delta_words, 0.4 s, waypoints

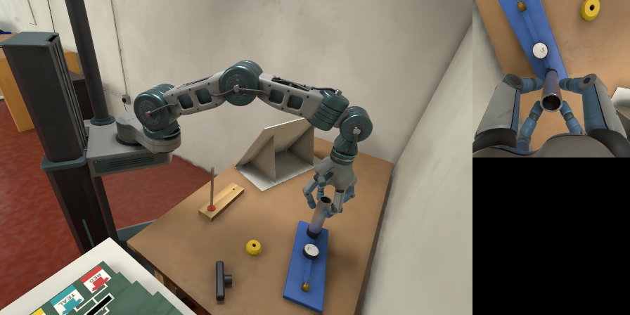R 302 482 528, 0 100 0, -2 0 100, 47, tips 0 -33 158, 33 0 157, 0 33 157, -33 0 157. Base. Camera 1372, 4 54 84, 100 -8 0

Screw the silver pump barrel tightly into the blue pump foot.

R left 1 down 1 ccw 50 close 12t500507500i494500500m500494500r504500500 B500500501
